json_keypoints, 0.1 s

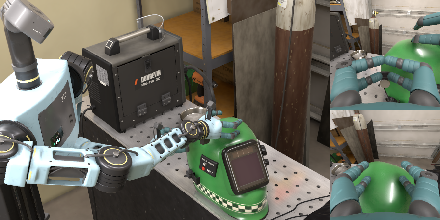R 536 330 265, 47 83 -30, 86 -50 -3, 64, tips 19 -40 131, 19 40 131, -19 40 131, -19 -40 131. L 382 316 216, 46 89 -8, 89 -45 5, 0, tips 19 6 109, 19 -7 109, -19 -13 109, -19 13 109. Camera 737 -1091 1181, -24 83 -51, 97 24 -7
{"right": {"points": [479.0, 230.8, 301.1, 499.4, 351.4, 266.3, 571.7, 309.3, 263.8], "thumb": [18.6, -39.9, 131.2], "index": [18.6, 40.0, 131.2], "middle": [-18.6, 40.0, 131.3], "ring": [-18.6, -40.1, 131.1]}, "left": {"points": [327.2, 209.7, 225.2, 391.0, 311.4, 216.7, 373.2, 320.5, 215.6], "thumb": [18.6, 6.0, 108.5], "index": [18.6, -7.0, 108.9], "middle": [-18.6, -12.7, 109.2], "ring": [-18.6, 13.0, 109.2]}}

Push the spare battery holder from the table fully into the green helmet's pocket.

{"right": {"points": [479.2, 232.0, 295.6, 499.6, 352.3, 260.0, 572.1, 310.0, 257.5], "thumb": [18.6, -40.0, 131.2], "index": [18.6, 40.3, 131.2], "middle": [-18.6, 32.9, 130.5], "ring": [-18.6, -39.9, 131.6]}, "left": {"points": [316.3, 175.7, 161.9, 404.9, 254.6, 182.3, 390.5, 268.4, 181.8], "thumb": [18.6, 4.4, 107.4], "index": [18.6, -5.9, 107.8], "middle": [-18.6, -10.8, 107.9], "ring": [-18.6, 11.1, 107.9]}}
